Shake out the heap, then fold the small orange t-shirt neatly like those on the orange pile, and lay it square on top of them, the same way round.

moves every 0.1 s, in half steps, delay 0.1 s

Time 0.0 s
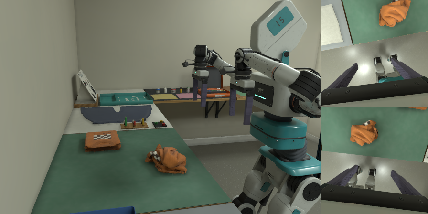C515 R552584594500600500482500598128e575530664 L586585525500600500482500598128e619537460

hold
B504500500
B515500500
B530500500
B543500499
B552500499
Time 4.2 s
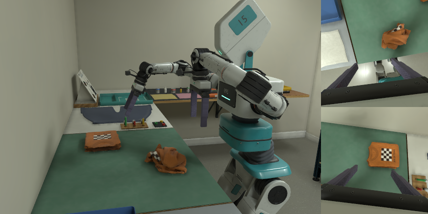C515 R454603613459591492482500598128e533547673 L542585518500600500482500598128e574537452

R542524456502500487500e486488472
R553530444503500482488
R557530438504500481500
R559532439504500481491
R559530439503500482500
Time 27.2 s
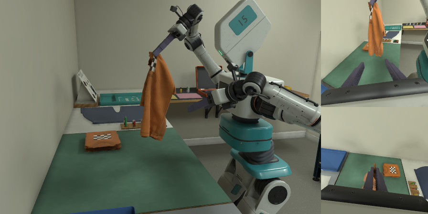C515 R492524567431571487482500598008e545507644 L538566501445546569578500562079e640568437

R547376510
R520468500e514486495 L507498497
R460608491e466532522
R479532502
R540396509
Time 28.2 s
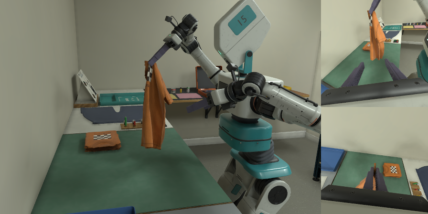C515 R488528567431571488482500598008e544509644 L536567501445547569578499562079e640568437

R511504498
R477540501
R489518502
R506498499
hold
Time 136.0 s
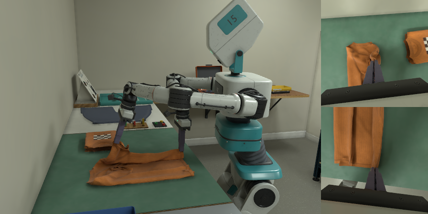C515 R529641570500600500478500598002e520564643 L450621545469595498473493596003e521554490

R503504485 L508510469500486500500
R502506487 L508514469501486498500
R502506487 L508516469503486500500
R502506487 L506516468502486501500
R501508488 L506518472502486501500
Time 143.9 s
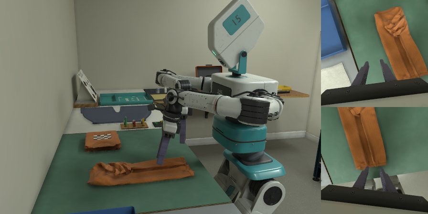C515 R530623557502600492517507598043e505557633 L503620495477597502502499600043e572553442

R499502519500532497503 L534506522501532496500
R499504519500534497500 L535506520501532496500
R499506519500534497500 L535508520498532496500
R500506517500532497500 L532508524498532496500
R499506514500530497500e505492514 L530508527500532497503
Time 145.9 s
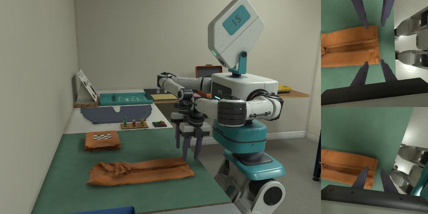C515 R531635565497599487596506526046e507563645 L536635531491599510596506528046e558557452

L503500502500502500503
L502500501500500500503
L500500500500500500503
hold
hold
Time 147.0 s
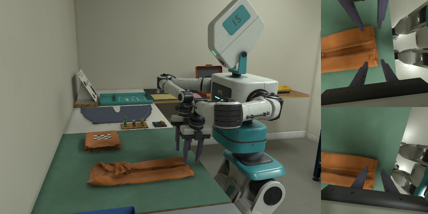C515 R531640565497599487597506523049e507565644 L537640533491599510597506523049e556560453

R501538498e499514494 L500536507
R501538498 L499536504e493516507
R501536498 L500536503
R501528498 L500528500
R500520500 L500520500
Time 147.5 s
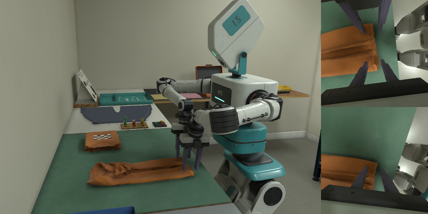C515 R532650565497599487597506523049e507571643 L537650534491599510597506523049e553565455

L500510500
R500504500 L500504500
hold
hold
hold
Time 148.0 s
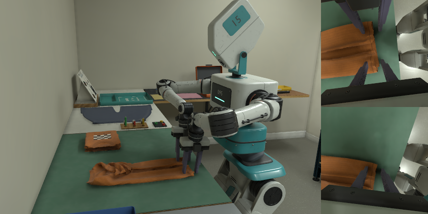C515 R532653565497599487597506523049e507572643 L537653534491599510597506523049e553567455

hold
L500502500
R500502500 L500504500
R500504500 L499504502
L499504502
R500502500 L500506500
L500506500
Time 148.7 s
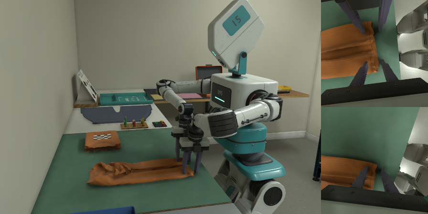C515 R532653565497599487597506523049e507573642 L537654534491599510597506523049e553567456

R500504500 L500506500
hold
hold
R500504500498500499485 L500506500500500500485
hold
R500502500500500500500
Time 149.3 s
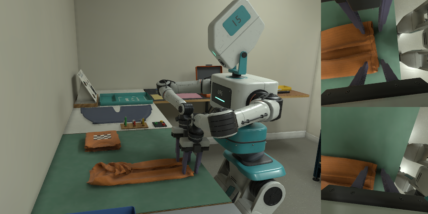C515 R532654565497599486597506523049e507573643 L537654534491599510597506523049e553568456

hold
R500504500
L503504500501500498500
R500504500501500498486 L503506500501500498490
L502506501501500498490
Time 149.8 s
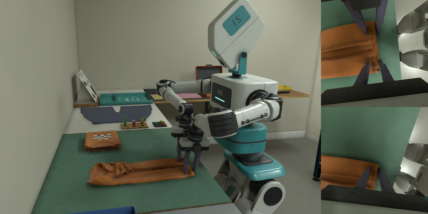C515 R532654565496599486597507523034e507573643 L537654534491599510597507524035e553568456

R502506501 L504506501501500498494
hold
R502504501500500500490 L503506500500500497490
R502506501500500500490 L503506500500500497490
R502506501500500497494 L503508500501500498495
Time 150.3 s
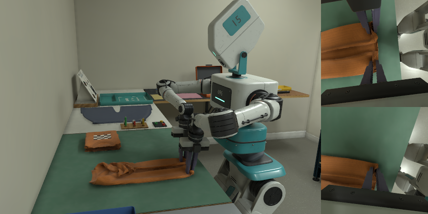C515 R531653565496599486597507523012e507573642 L537654535490599510597507524010e553568456

R502506501500500497494 L504506498501500498495
R502506501501500498494 L506506499500500497495
hold
hold
hold
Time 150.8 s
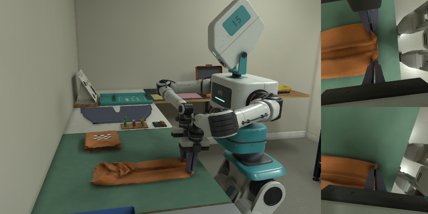C515 R532653565496599487597507523005e507573642 L537654535491599511597507524006e553568455

R502504501
R502504501500500500490 L501508498501502498490
hold
L503506500
L503506500498500499500
hold
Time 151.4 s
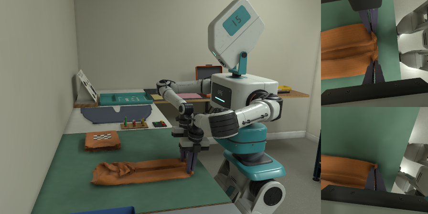C515 R532653565496599486597507523004e507573642 L537653535491599511597506523005e553568455

hold
R500506500
R500502500 L501504498
R500498503 L503498500
R500490503500502497500 L503490500
R503482502 L504482498
R503476502 L506476499
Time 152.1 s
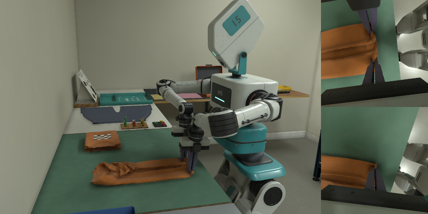C515 R532652565497599486597506522003e507572643 L537652535491599511597506523005e553567455

R503476502 L504476501
R502478501 L504478501
R500484500 L503484500498498499500
R502490501 L500490500
hold
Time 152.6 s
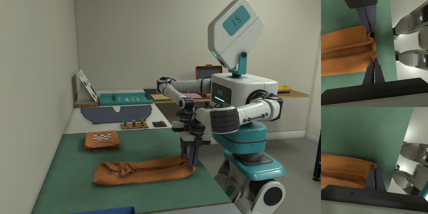C515 R532646565497599486597506522003e507569644 L539646534491599510597506524005e554564455

hold
hold
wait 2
R500492500 L503492500501502498500
R503482500501500498500 L504480501
R504472501 L504470501501500498500
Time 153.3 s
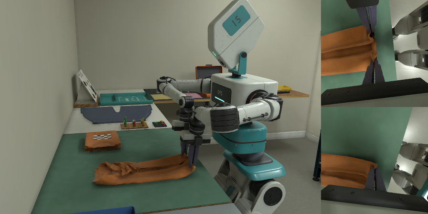C515 R533644565498599486597505522003e507568644 L539645535492599511597505523005e554563455

R504464501 L506464499
R504460501500500497500 L507460500501500498500e507472493
R506460502 L506460502e506472495
R506460502 L506460502501502498500e507480493
R504460501 L507460500502502497500e510480493
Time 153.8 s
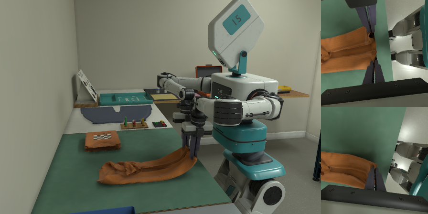C515 R534634566499599486597504522003e507563644 L540634535493599512597504523005e556557453

R504460501500500497500 L504460501
R503460502 L503460502503500500500
R502460501500500497500 L504460501503500500500
R501460498500500497500 L506460499501500498500
R503460500 L504460501501500498500
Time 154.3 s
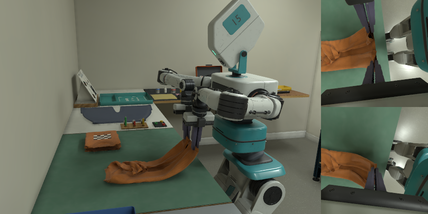C515 R535622566501599485597502522003e508557646 L542623535494599514597503523005e558552452

R502460501498500499500 L503460502502500497500
R502460501e506476509 L503460500
R502460501500500497500e506476505 L504460501501500498500
R502460501500500497500e505480506 L504458501503500500500
R502462501500500497500 L504460501
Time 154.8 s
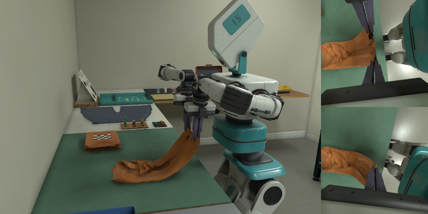C515 R536611566503599484597501522003e509551647 L543611535496599516597501523005e561547451

R503470500 L503468502501500498500
R501478498498500499500 L502480501
R500488500 L500490500501502498500
hold
L500500500
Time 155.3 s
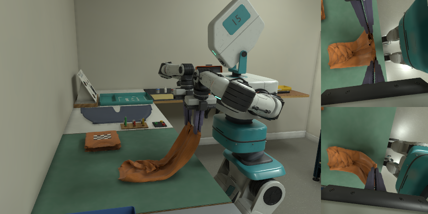C515 R536605566504598483597500523003e510548648 L543605536497598517598499522005e562544451

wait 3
R490502497 L488502496
R479504495 L476504492e502498501
R466506493503502500500 L463504490498502499500e496498505
R457506488502504501500 L454504489497502500500e491506506
R454506489 L451508486497502500500
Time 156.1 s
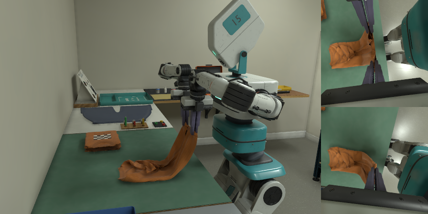C515 R532606565504599484598499522003e510549648 L538605534497598517598499522005e562544451

R454506489502502501500 L448506487497502500500
R452504488 L448504487
R449502488 L448504487
R449502488 L449502485
R449502485 L449502485
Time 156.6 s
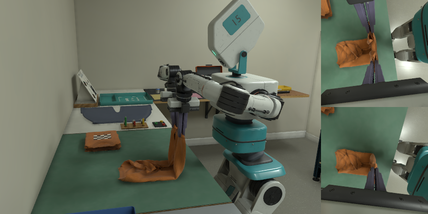C515 R518607561504599485598499521003e509551646 L524607531498599516598499520005e558547453

R449502485 L448502487
R448502487 L449502488e489498512
R449506488 L449506488
R449510488 L449508488
R449512488 L451512486
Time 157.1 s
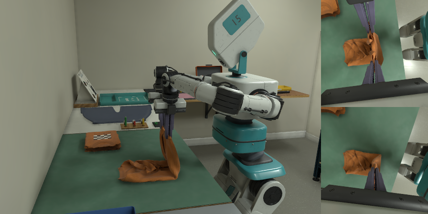C515 R504608558504599485598499521003e507553642 L510608527498599515598499520005e555549456

R449512488 L451512486
R449512488e497498483 L449512488
R449514488e497500480 L449514488
R454520489 L454520489
R455526490 L455526490
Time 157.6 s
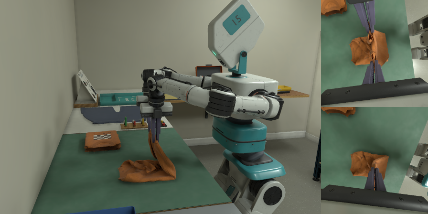C515 R490611554504599485598499521003e506555636 L495611523498599515598499520005e550552461

R457528491 L457528491
R457530491 L457530491
R457532491 L457532491e486510519
R459532492 L459532492
R464536491 L463534493
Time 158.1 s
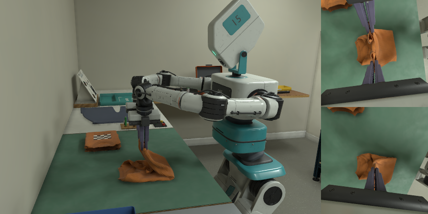C515 R478619552504599485598499521003e505559630 L483619521498599515598499520005e546556466

R468540494 L468540494
R471544496 L470542493
R472544494 L472546494
R475544494 L472546494
R474546496 L475546494
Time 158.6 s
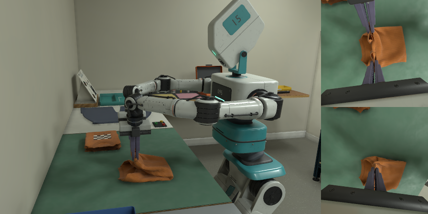C515 R469631550504599485598499521003e504565624 L474631519498599515598499520005e542562472

R478548496 L481546496
R484548498 L484548498
R490540497 L488540499
R493528500 L494528498
R496514499 L497514498
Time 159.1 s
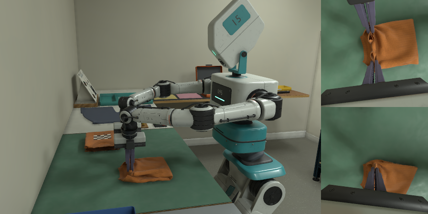C515 R464644549504599485598499520003e505571620 L469643518498599515598499520005e539570477

hold
hold
hold
R500498500500502500500
hold
R499500502
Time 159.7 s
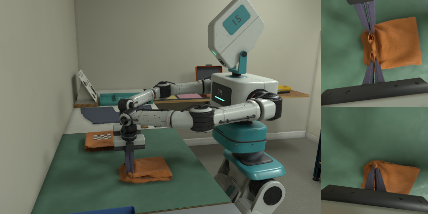C515 R463645549503599485598500520003e505572619 L469645518497599515598500520005e539571477

hold
hold
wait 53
R498502499 L496500499500502500500
R494502498 L493502500
R493502500 L493504500
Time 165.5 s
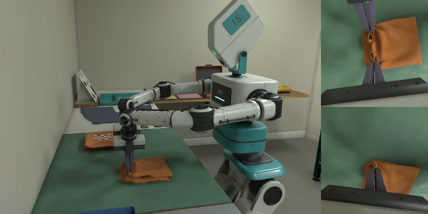C515 R463646549503599485598500520003e505572619 L468645518497599515598500520005e539571478

R494502498 L493504500
R494502498 L493504500
R494502498499502502500 L493502500
R496502499
R497502500 L500500500499502502500
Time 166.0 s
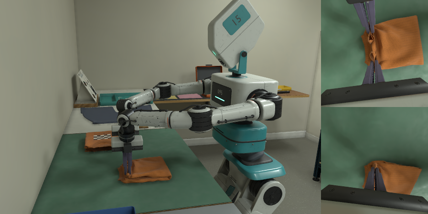C515 R461646548503599484598500519003e505573618 L466646517497599515598500520005e538571481

hold
hold
hold
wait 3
R498500499501498498524 L498502499503498500523
R497500500 L496502499
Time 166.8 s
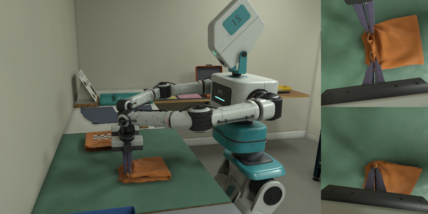C515 R461646548503599484598500519003e505573618 L466646517497599515598500519005e538571480

R494502498 L492502497
R491500499 L491500499
R490498497 L490498497
R487498498 L490498497
R487496498500500503500 L488496499
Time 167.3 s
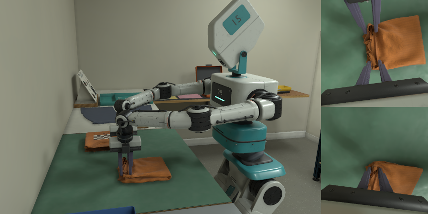C515 R459646548504599485598499520027e505573614 L464646517497599516598500520028e537572482

R488494496499500504500 L487494498499500504500
R488488496500500507500 L487488498498500506500e502486497
R490482497499500509507 L488482499499498509507
R494470501498502506500 L494470498
R499460502499502504522 L500460497498500503522
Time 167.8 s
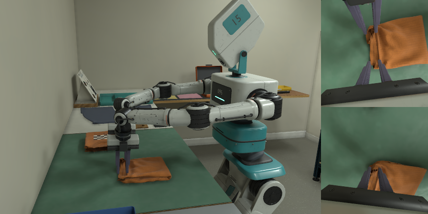C515 R455644547499599484598504520027e505571614 L461644517492599515598504520028e537570483

R503456510506500502500 L507454490494500501500
R507458517510500500505 L515458483491500496526
R509470514510500497500 L515470483492500494500
R508484513508500496500 L511486491495500494500
R504494508 L506494495
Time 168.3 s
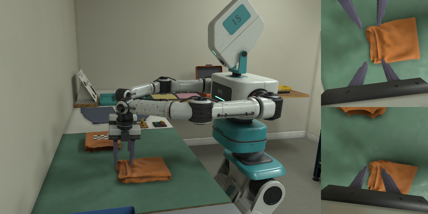C515 R456633550497599489598505519054e505565616 L463633514493599510598505520054e538564480

hold
hold
hold
R503500500 L502502501
R507500500 L506502502 B503500500
R510500503 L512500501 B506500500
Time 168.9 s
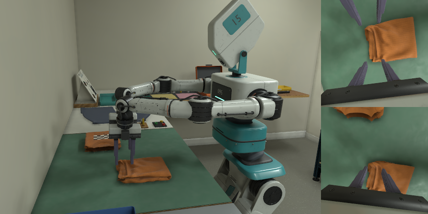C515 R457632551499600491598503519054e505564616 L464632513495599509598503520054e538563481

R515502503 L515500503 B509500500
R521502505 L521500505 B511500500
R524500508 L525500506e508490479 B513500500
R527500507 L525500506 B514500500
R527500507 L525500506 B514500500
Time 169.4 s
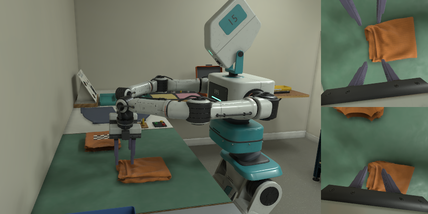C515 R457632551498600491598504519054e500564620 L464632513495599509598504520054e535562474

R525500506 L526500504 B513500500
R524500505 L525500506 B512500500
R521500505 L521500505 B510500500
R516500505 L516500505 B508500500
R510500503 L510500503 B506500500
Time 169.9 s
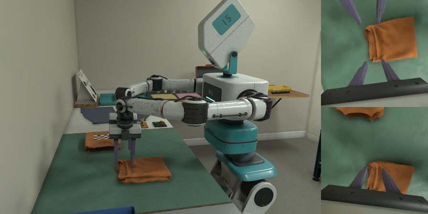C515 R457632551498600491598503519054e493564624 L464632513495599509598504520054e531561467

R504500501
L502500501
hold
hold
hold
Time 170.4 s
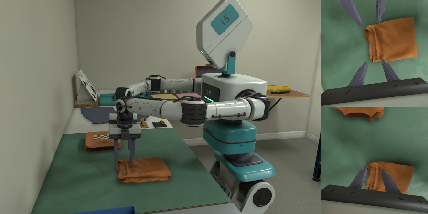C515 R457632551498600491598503519054e491564624 L464632513495599509598503520054e530561466

R498506499501500498500 L497506500500500497503
R497514498502500497505 L497514500498502496506
R495522496502500494500 L494522501499502494500
R492526494503502492509 L492526501499502492507
R492528494504502491500 L490528503497502490500
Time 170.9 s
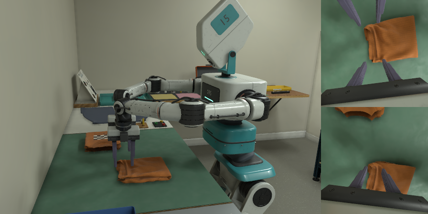C515 R456635550501600492598500519054e491565622 L463635513498600508598501519060e528563468

R495530494503500492503 L492530501497502490500
R494530495504500495500 L493530500499502492500
R494530495504500495500 L493530500499502494500
R495530496502500497500 L494530501
R498530499 L497532500500500500503
